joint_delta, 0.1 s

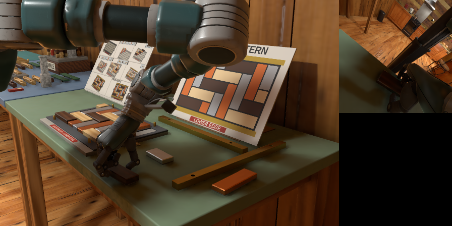R joints 84 72 -119 127 105 -75 -113, 225 -227 852, -3 0 -100, -94 34 3, 28, tips 16 17 107, 16 77 107, 6 43 74, -10 40 66, -21 39 59. Torso joints 717. Base. Camera -379 -698 1232, 84 46 -29, 47 -88 -2

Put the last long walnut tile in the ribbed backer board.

R499499500499500501499495t500506499i500495500m500500500r500500500l499500499
